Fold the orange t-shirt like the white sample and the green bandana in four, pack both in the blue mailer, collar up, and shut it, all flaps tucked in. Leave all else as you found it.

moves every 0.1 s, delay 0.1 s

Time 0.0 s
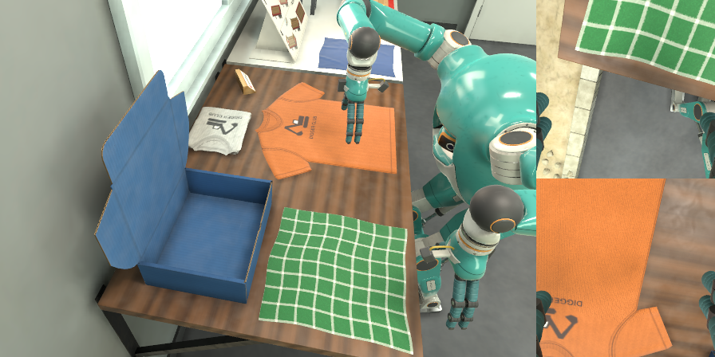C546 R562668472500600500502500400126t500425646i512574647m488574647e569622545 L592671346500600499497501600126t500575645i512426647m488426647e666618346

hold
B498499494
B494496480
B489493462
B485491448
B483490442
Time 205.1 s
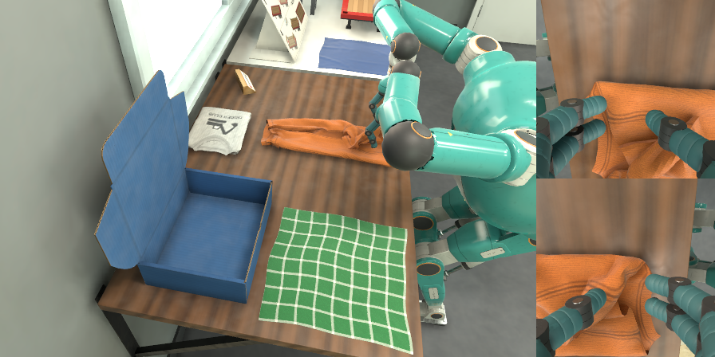C546 R597685498499600495598500480033t500474646i512525647m488524647e602633575 L590686466501600504402500522034t500526646i512476647m488475647e571621391

R502505501 L508505503501498500500
L503502502
hold
hold
hold
R500503499 L501503500
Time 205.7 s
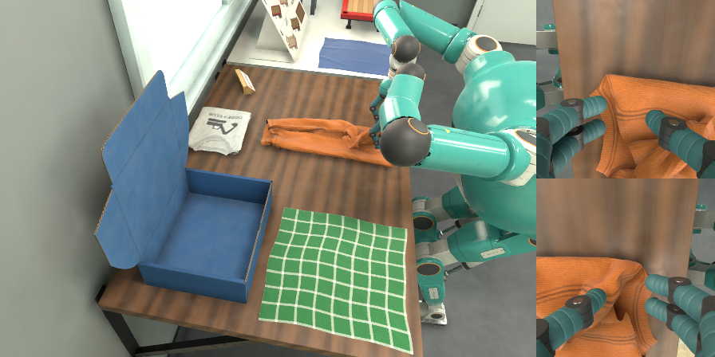C546 R598687499499600494598500481033t500474646i512525647m488524647e602634576 L592687467501600505402500519034t500526646i512476647m488475647e570621394

R500506499 L501506499
R500508498501500500500 L502508499499499500500
R500510498 L502510499
R500511498 L502511500
R501511498501500500500 L501511500i500499500
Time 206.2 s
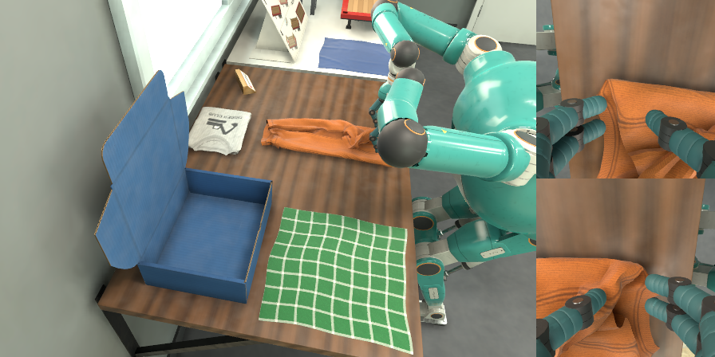C546 R598691498499600495598500481033t500474646i512525647m488524647e601636575 L593691467501600504402500518034t500526646i512476647m488475647e569622395

R501511498 L501511500
R500511499 L501511499499500500500
R500511500 L501511499
R500510500 L500510500
R500508500 L500508500
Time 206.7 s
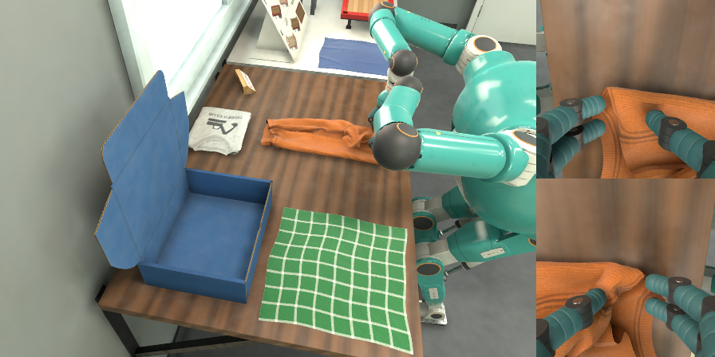C546 R598697497499600496598500481033t500474646i512525647m488524647e600639574 L594697467501600503402500518034t500526646i512475647m488475647e568626396

R499507500 L500507500
hold
hold
Rt500501500i500499500m500499500 L499503500
R498503501t500507498i500494498m500494498 L498502501t500491497i500507498m500507498
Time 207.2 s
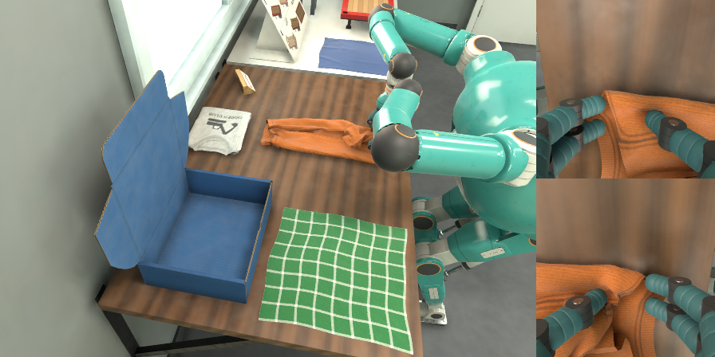C546 R598699497498600496598501481033t500475645i512525647m488524647e600641574 L593699467500600504402499518034t500526645i512475647m488475647e567627397

R497503501t500518494i500485496m500486496 L497502501t500480493i500516495m500516495
Rt500527488i500477492m500478492 Lt500470486i500525491m500525491
R498502500t500528485i500476490m500476490 L498502500t500473486i500523491m500523491
R497501500t500520490i500481492m500482493 L498501500t500481491i500517494m500517494
R497501501t500512495i500487495m500488496 L497501501t500487495i500513496m500513496
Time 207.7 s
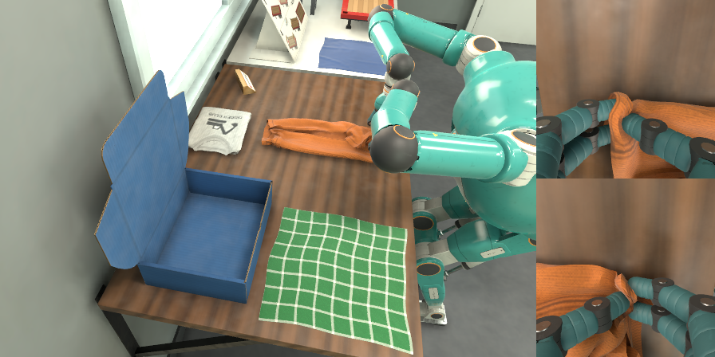C546 R597699497499600496598500481000t500495638i512509642m488508642e600641574 L592700467501600503402500518000t500505638i512491642m488491642e567628397

L497501501t500486494i500514495m500514495
R497501501t500513494i500486494m500487495 L497501501t500485493i500515494m500515494
Rt500515492i500484493m500485493 L497501500t500483491i500516493m500517493
R497501501t500517491i500482492m500483493 L497502500t500482490i500518492m500518492
R496502501t500518490i500481491m500482492 L497502500t500481489i500519491m500519491
